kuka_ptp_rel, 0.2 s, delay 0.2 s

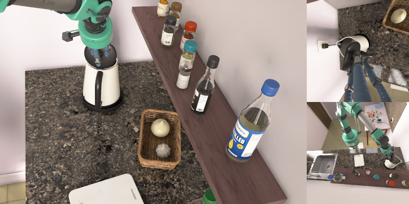R joints -37 9 27 82 19 41 -12, 656 545 295, 18 40 -90, 61 -76 -22, 40. Torso joints 151. Camera 400 -333 978, 36 62 -70, 91 -39 11

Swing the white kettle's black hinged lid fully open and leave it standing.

PTP_REL {A1 0.19, A2 -0.92, A3 -0.92, A4 -0.07, A5 -0.60, A6 1.90, A7 0.70}
